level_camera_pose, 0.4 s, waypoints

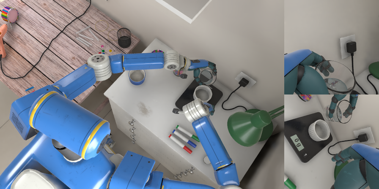R 291 1125 295, 17 91 -39, 58 23 78, 96, tips 15 -12 123, 21 106 124, 4 106 125. L 335 1161 521, 50 77 -41, -81 25 -53, 66, tips 16 -7 124, 21 -87 125, 4 -89 125. Camera 2164, 2 94 35, 100 -2 0
R573781324517591461558523578096t500500500i500500500m500500500 L584790380550577459419525447066t500500500i500500500m500500500

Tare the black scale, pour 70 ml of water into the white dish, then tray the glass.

R573781324517590461558523578096 L584796378549585483419539457050t503454488i500529495m500519497
